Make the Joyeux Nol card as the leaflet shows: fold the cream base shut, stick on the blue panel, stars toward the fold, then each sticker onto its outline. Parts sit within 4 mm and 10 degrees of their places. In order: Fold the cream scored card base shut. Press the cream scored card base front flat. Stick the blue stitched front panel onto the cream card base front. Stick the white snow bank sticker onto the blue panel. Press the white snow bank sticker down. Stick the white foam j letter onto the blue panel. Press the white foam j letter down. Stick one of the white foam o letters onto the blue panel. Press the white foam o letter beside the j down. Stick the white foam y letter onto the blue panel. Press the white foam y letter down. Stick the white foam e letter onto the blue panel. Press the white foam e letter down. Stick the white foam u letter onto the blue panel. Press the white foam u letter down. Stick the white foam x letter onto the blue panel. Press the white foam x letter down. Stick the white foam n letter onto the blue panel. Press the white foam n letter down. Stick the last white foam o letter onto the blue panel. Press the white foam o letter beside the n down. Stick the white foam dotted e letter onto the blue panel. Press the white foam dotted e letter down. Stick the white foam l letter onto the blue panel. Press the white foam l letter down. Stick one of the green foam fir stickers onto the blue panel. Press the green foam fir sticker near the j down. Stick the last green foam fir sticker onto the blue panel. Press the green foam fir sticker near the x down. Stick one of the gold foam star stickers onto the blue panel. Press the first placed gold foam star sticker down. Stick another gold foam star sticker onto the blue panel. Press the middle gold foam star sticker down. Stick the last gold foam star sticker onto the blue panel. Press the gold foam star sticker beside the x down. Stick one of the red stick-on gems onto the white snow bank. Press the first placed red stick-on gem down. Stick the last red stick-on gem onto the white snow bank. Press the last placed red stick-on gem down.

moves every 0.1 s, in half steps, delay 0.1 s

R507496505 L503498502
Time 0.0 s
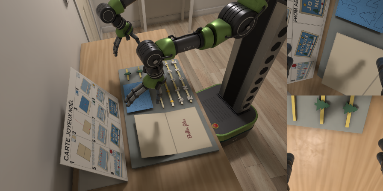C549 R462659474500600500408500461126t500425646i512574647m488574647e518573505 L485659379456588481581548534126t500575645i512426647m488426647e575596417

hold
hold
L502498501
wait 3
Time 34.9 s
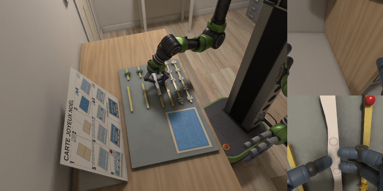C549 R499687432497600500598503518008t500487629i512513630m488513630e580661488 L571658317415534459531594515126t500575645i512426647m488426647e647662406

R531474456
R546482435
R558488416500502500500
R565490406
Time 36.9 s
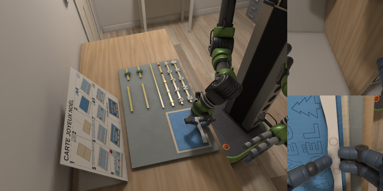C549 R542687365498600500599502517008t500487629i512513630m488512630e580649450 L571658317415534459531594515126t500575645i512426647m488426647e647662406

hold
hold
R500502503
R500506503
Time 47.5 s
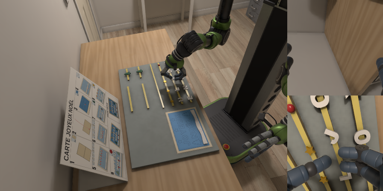C549 R521683433498600500600502499009t500487629i512512630m488513630e590662495 L571658317415534459531594515126t500575645i512426647m488426647e647662406

R502498501
Rt500498500i500502500m500501500
R501496506500502500500t500493500i500506500m500506500
R500492510500504500500i500506500
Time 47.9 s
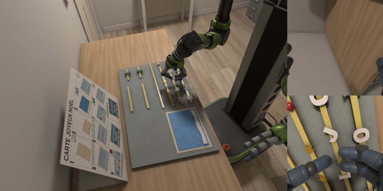C549 R521683433498600500600502499010t500486629i512513631m488513631e589662495 L571658317415534459531594515126t500575645i512426647m488426647e647662406

R501490516500510500500
R500492520500518500500
R501498523500528500500
R501502523500534500500
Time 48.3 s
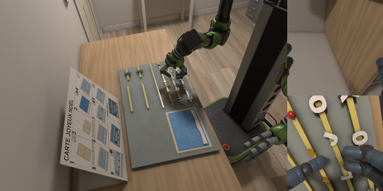C549 R521682435498600500600502491021t500480629i512519631m488518631e590662495 L571658317415534459531594515126t500575645i512426647m488426647e647662406

R501504523500536500500
R499506522500534500500
R499510522500526500500
R501516523500516500500
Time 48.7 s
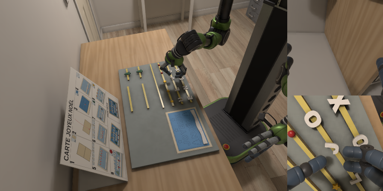C549 R521683439498600501595502470022t500480629i512519631m488519631e589662495 L571658317415534459531594515126t500575645i512426647m488426647e647662406

R502514518
hold
hold
hold
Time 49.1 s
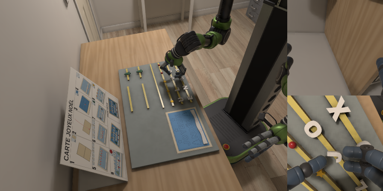C549 R521685442498600501594502466022t500480629i512519631m488519631e591662496 L571658317415534459531594515126t500575645i512426647m488426647e647662406

R502508501
R500516503
R500520503
R500516503
R502510501
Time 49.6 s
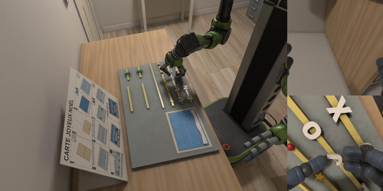C549 R521687442498600501594502466022t500480629i512519631m488519631e591662497 L571658317415534459531594515126t500575645i512426647m488426647e647662406

hold
hold
hold
Rt500504500i500495500m500495500
Rt500505500m500494500
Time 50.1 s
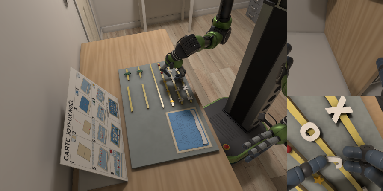C549 R521688442498600501594502466022t500480629i512519631m488519631e592662497 L571658317415534459531594515126t500575645i512426647m488426647e647662406

Rt500505500i500495500
Rt500501499i500499499m500499499
Rt500502499i500499499m500498498
hold
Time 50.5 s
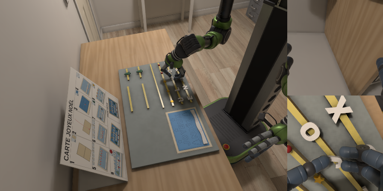C549 R521688442498600501594502466013t500484629i512514631m488515632e592662497 L571658317415534459531594515126t500575645i512426647m488426647e647662406

Rt500503499i500498500m500497499
hold
Rt500502499
Ri500499499
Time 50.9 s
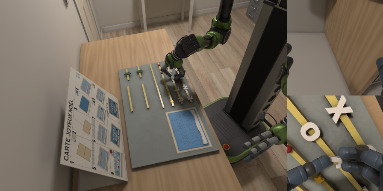C549 R521688442498600501594502466012t500484629i512512630m488515631e592662497 L571658317415534459531594515126t500575645i512426647m488426647e647662406

Rm500496498
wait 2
R502494501
R500486500
R501474491
R503468478
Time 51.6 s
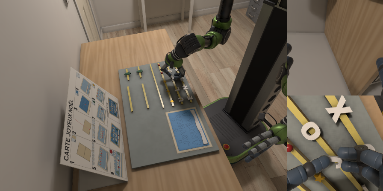C549 R521687442498600501594502466012t500484629i512511629m488515631e591662497 L571658317415534459531594515126t500575645i512426647m488426647e647662406

R505472452
R507480429500498500500
R508486403500490500500
R510490387500482500500
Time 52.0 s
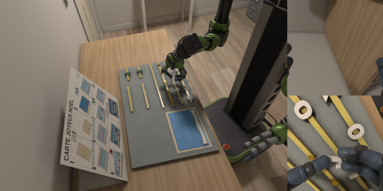C549 R522683432498600501594503467012t500484629i512511629m488515631e587662491 L571658317415534459531594515126t500575645i512426647m488426647e647662406

R509492377500472500500
R511494375498466499500
R511496378497460500500
R510498382497458500500
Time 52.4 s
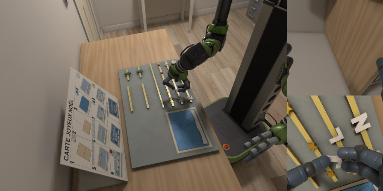C549 R523682411498600501599502483012t500484629i512511629m488515631e581660478 L571658317415534459531594515126t500575645i512426647m488426647e647662406

R510500387497456500500
R508500385497456500500
R509502381497456500500
R508504378498460499500
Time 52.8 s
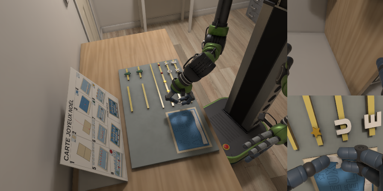C549 R524682389497600500599503510012t500484629i512511629m488515631e577656467 L571658317415534459531594515126t500575645i512426647m488426647e647662406

R509506377498466499500
R509508377497474500500
R510510382497482500500
R509512391
